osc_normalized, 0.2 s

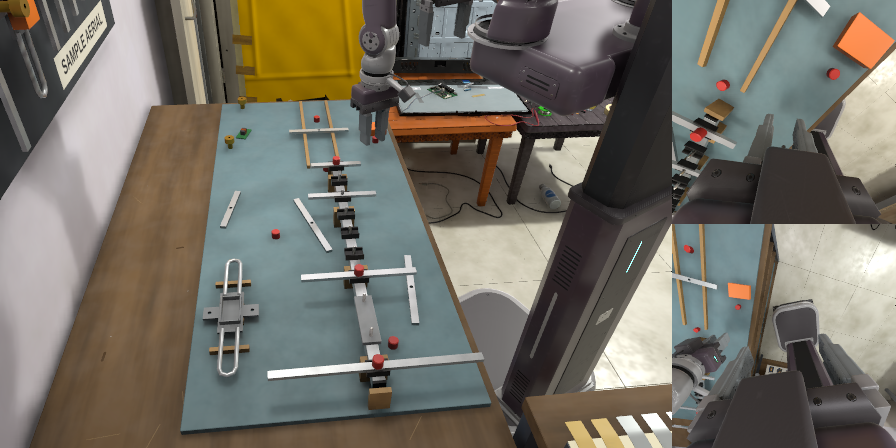R 344 67 259, 0 0 -100, 0 -100 0, 94. L 306 271 79, -2 1 -100, -1 -100 0, 30. Base. Camera -536 903 667, 66 -42 -63, -53 -85 2

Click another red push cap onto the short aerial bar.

[0.000, 0.000, 0.000, 0.000, 0.000, 0.000, -1.00, 0.229, -0.202, -0.049, -0.004, 0.005, -0.442, 0.36, 0.000, 0.000, 0.000]
